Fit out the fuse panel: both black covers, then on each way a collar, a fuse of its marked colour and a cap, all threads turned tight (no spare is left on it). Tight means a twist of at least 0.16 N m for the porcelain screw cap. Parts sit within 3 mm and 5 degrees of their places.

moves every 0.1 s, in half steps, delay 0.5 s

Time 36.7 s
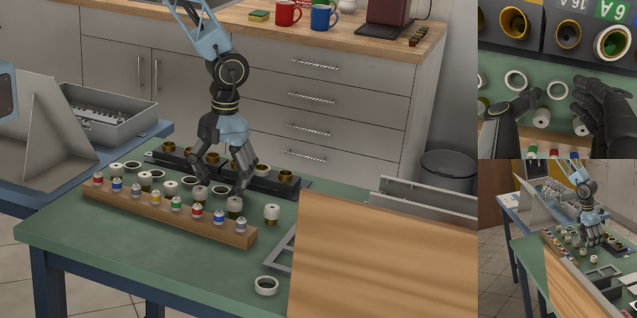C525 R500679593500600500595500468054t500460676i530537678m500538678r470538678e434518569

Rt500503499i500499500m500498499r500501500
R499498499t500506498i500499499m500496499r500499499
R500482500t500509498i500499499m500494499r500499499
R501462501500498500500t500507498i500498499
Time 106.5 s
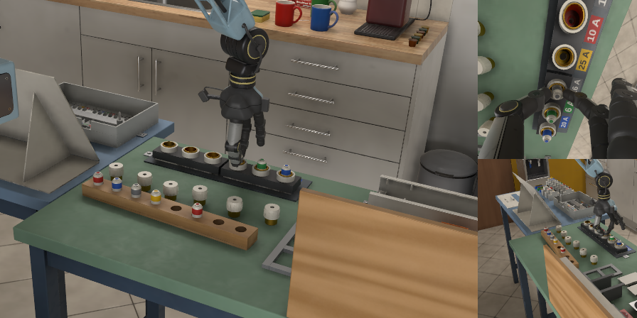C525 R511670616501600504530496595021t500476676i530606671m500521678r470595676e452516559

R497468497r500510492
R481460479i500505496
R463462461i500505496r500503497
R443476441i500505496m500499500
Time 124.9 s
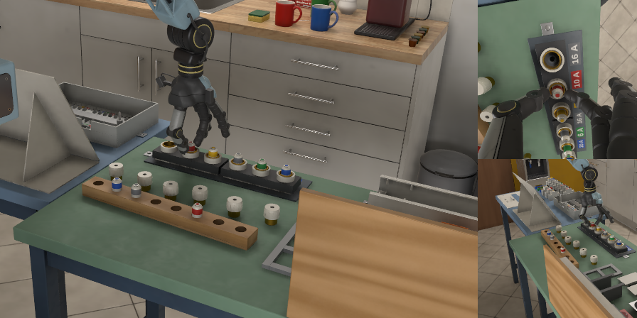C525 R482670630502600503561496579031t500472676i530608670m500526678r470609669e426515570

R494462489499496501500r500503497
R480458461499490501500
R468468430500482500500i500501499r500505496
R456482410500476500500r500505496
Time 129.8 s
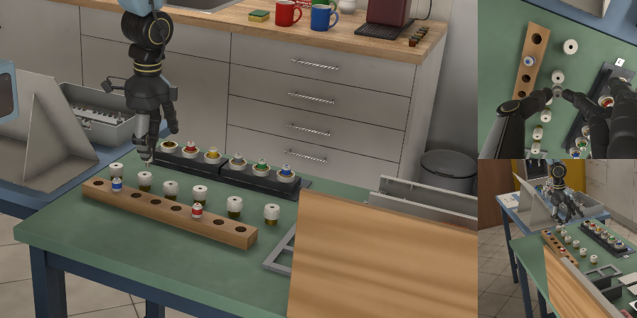C525 R461658603500600503523497597017t500479676i530597675m500519678r470608670e426486560

R515502568501506499500e489544520
R509506545503504500500e493532513
R505508521
R503508508
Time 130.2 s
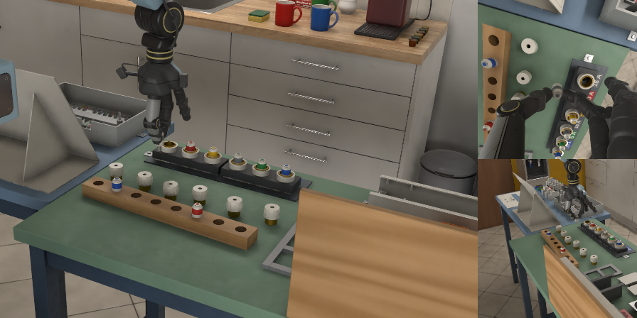C525 R465658626501600502529497596017t500479676i530594676m500519678r470608670e422498567

hold
hold
hold
hold
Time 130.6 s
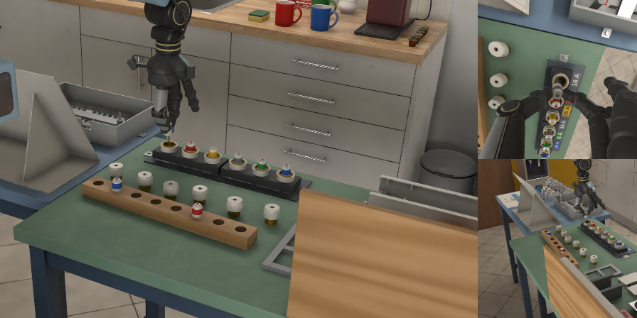C525 R468659636501600503532497595017t500479676i530594676m500519678r470608670e420506570

hold
R500510500
R500520500
R501528499
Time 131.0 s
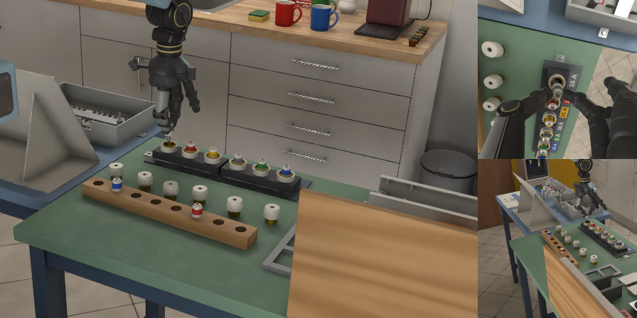C525 R468660637501600503531496595017t500479676i530594676m500519678r470608670e420506570

R503528500
R501526499
R500522500
R500520500
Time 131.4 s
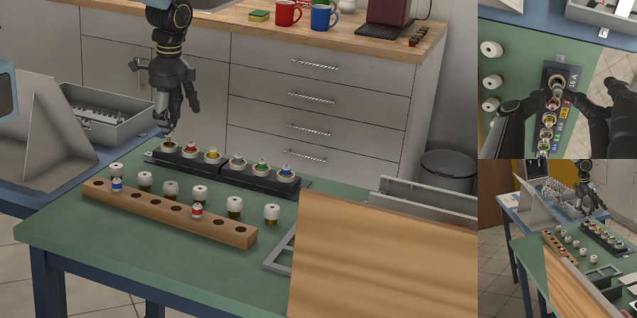C525 R468662637501600503531496595017t500479676i530594676m500519678r470608670e421508570

R500516500
R500510500
hold
hold
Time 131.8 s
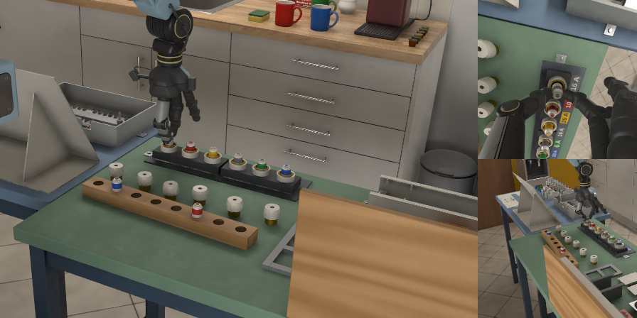C525 R468667637501600503531497595017t500479676i530594676m500519678r470608670e422512571

hold
Rt500503499m500495498
Rt500501500m500499500
Rt500499500m500501500
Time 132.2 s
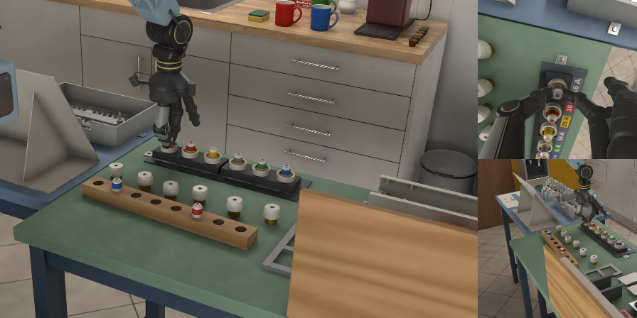C525 R468670637501600503531496595017t500479676i530594676m500519678r470608670e422514572

Rt500499500
Rt500499500m500501500
Rt500498500
Rt500494500i500502499m500505500r500501499
Rt500493500i500515492m500506500r500508494
Ri500520489r500512491
Ri500520488
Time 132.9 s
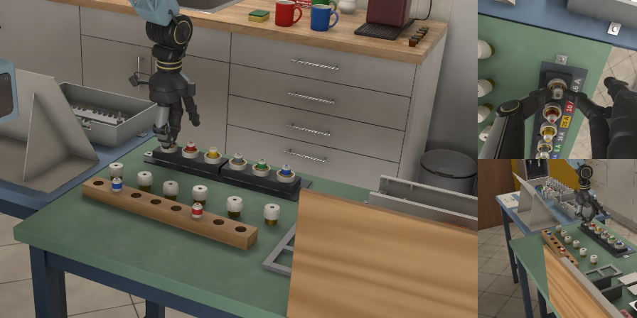C525 R468670637501600503531496595020t500478676i530594676m500521679r470608670e422514572

Ri500516489r500509493
R500500500499500501500i500511491r500506495
Ri500507494
Rr500503497
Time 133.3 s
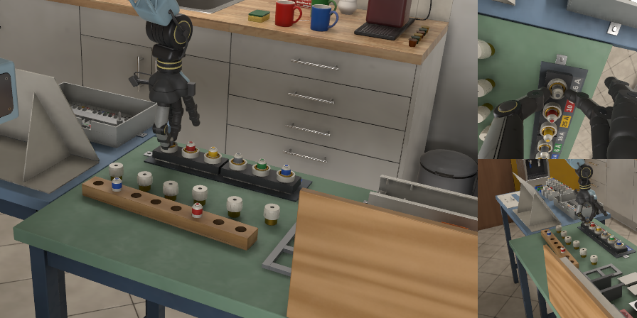C525 R468670637501600503531496595031t500472676i530606670m500526679r470615665e422514572

hold
R500490500t500498500i500501499m500502500
R500472500t500495500m500506500
R510460487t500495500
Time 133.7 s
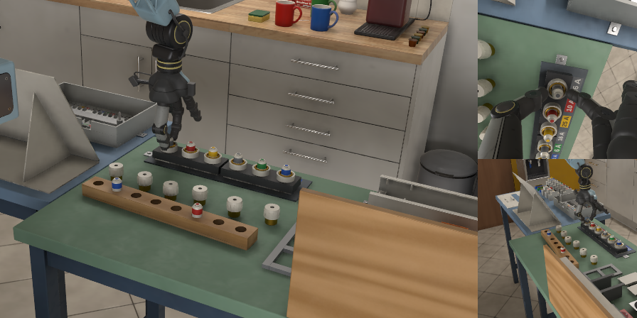C525 R468670637501600503531497595034t500470676i530622660m500527679r470622659e422514572

R529460461
R551470436503500500500
R567484420m500500499
R572496411
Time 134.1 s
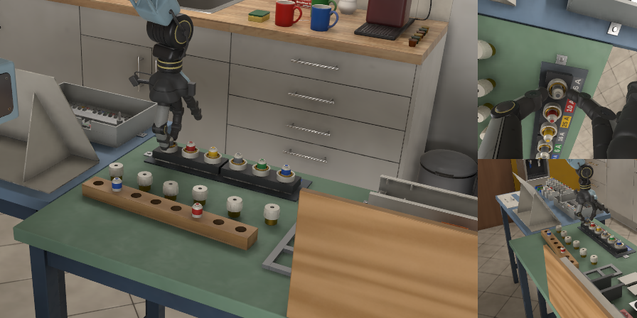C525 R468667637500600503531497595037t500469676i530624657m500529679r470624657e422512571

R574502410500498500500e557476467
R572502411e560478464
R571500410
R574498410501500499500
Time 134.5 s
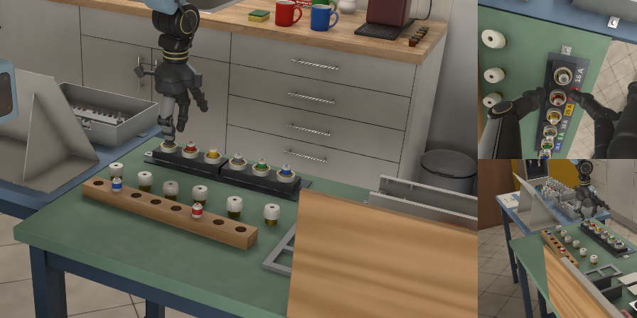C525 R475661628501600504531495595044t500465676i530624657m500533679r470624657e430502566

R575500408
R572500411
R572500411500500500500
R574500410
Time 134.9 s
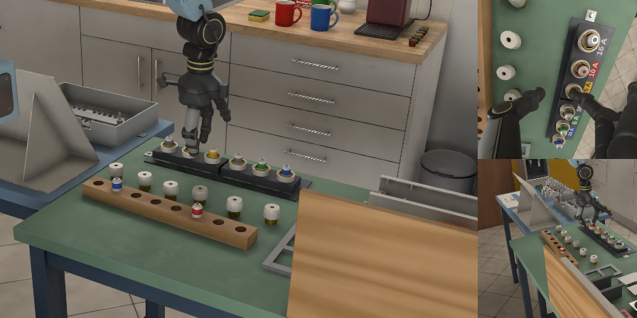C525 R492661607501600505530495595044t500465676i530624657m500532678r470624657e443497557

R572500408501500499500
R571500413
R568504416e557500444
R557510430501498501500e547508454
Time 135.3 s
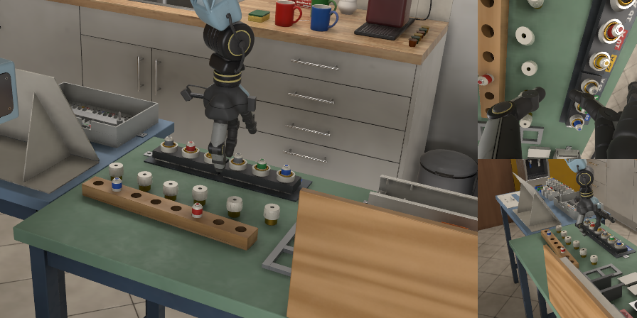C525 R506661590502600506530494595044t500465676i530624657m500533678r470624657e458493547

R539518451e535514470
R519522474500500500500e522516486
R508518489
R503510497
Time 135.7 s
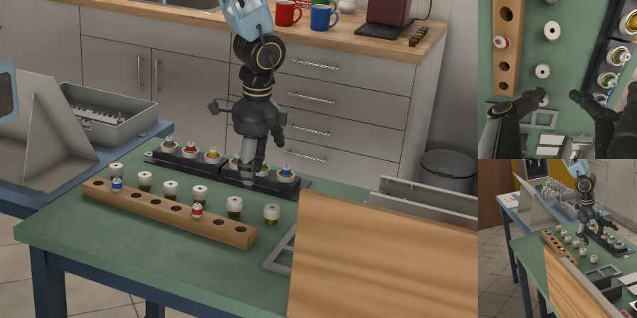C525 R522662569502600507530493595044t500465676i530624657m500533678r470624657e471492534

R501502499
hold
hold
hold
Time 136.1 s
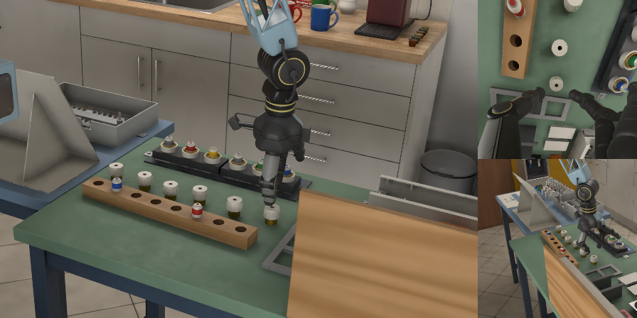C525 R528665562501600508529492595044t500465676i530624657m500533678r470624657e477495529

hold
R499510501
R499522504
R499530504
R499528504
R499524501
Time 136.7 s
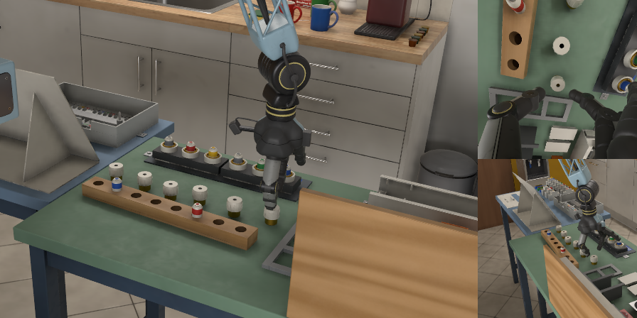C525 R528666562502600507529492595044t500465676i530624657m500533678r470624657e477496530

R500522500
R500522500
R500518500t500503499m500499500
R500510500t500506499m500495500
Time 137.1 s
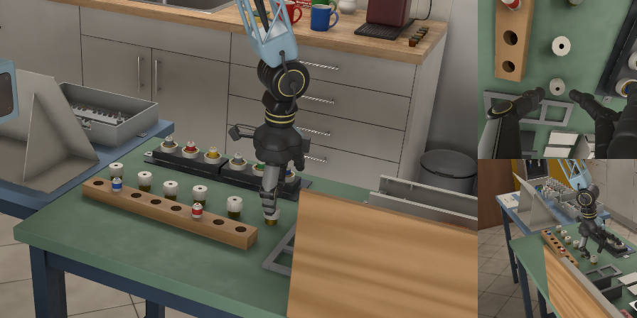C525 R528672563502600507529493595044t500465676i530624657m500533678r470624657e478500531

Rt500509500m500492500
Rt500510500m500490500
Rt500502500i500499501m500497500
Rt500505498i500495504m500492497r500495504
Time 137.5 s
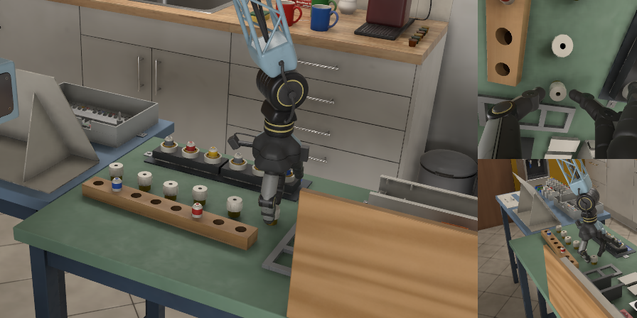C525 R528676563502600507529492595044t500465676i530624657m500532678r470624657e479504531

Rt500509497i500493506m500485495r500493506
R500498500t500511496i500492506m500484494r500492506
R500482500t500511497i500492506m500484495r500492506
R500462503t500512497i500492506m500484495r500492506
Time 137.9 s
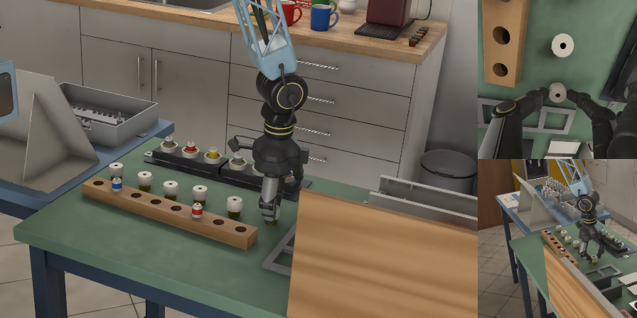C525 R528676563502600507529492595030t500473676i530624657m500526678r470624657e480504531

R503434514i500492505r500492505
R508418530i500492505r500492505
R516426558t500511496i500492505r500492505
R524448582500498500500i500492505r500492505
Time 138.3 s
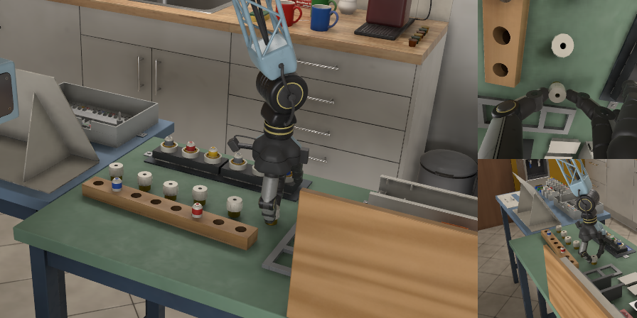C525 R528674563502600507529492595027t500473675i530615665m500524677r470615665e479503531

R528472600i500492505r500492505
R527490604499498499500i500492504m500483494r500492504e475548551
R527498601500498500500e478558548
R524502593501496499500e486558540
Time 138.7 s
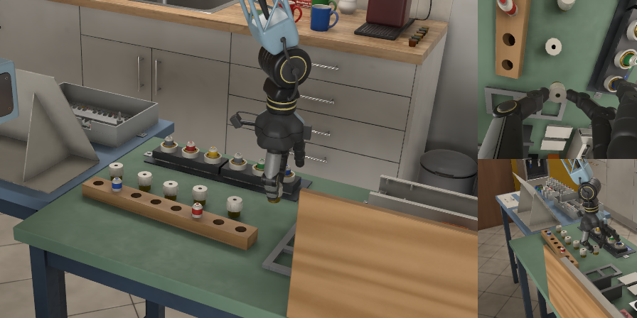C525 R530660569502600508530492595027t500474676i530606670m500525677r470606670e474494532

R521502568i500498501r500497501
R513504544
R507504521
R503506508
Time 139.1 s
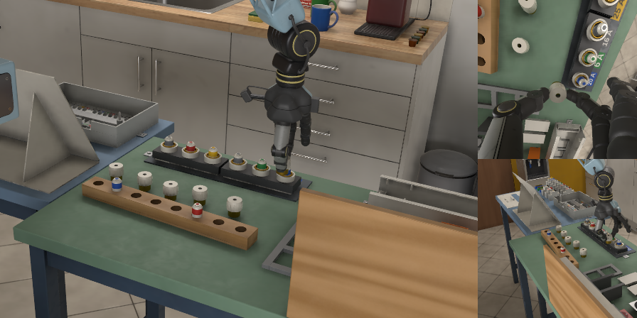C525 R536657593501600507528493596027t500474675i530596676m500525678r470597675e469502542

R500504503
R500502500
hold
hold
